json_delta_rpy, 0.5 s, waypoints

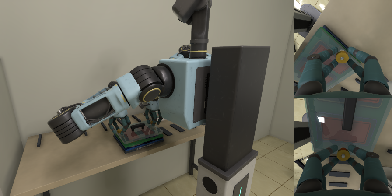R 325 4 883, 0 0 -100, 100 -1 0, 22, tips 19 -19 131, 19 19 131, -19 19 131, -19 -19 131. L 351 203 882, 1 -1 -100, 80 60 0, 22, tips 19 19 131, 19 -19 131, -19 -19 131, -19 20 131. Base. Camera -348 529 1267, 78 -56 -27, -59 -81 -1

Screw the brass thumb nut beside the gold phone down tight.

{"right": {"position": {"x": -0.4, "y": 0.3, "z": -0.3}, "rotation": {"roll": 0.0, "pitch": 0.1, "yaw": 67.4}, "grip": 0.12, "thumb": {"thumb_x": 0.0, "thumb_y": 5.0, "thumb_z": 0.0}, "index": {"index_x": 0.0, "index_y": -3.5, "index_z": 0.0}, "middle": {"middle_x": 0.0, "middle_y": -3.5, "middle_z": 0.0}, "ring": {"ring_x": 0.0, "ring_y": 3.5, "ring_z": 0.0}}, "left": {"position": {"x": 0.5, "y": -0.3, "z": -0.1}, "rotation": {"roll": 0.1, "pitch": 0.3, "yaw": 67.6}, "grip": 0.10, "thumb": {"thumb_x": 0.0, "thumb_y": -6.0, "thumb_z": 0.0}, "index": {"index_x": 0.0, "index_y": 6.0, "index_z": 0.0}, "middle": {"middle_x": 0.0, "middle_y": 5.0, "middle_z": 0.0}, "ring": {"ring_x": 0.0, "ring_y": -4.5, "ring_z": 0.0}}, "base": {"forward": 0.0, "left": 0.2, "turn_left": 0.0}}
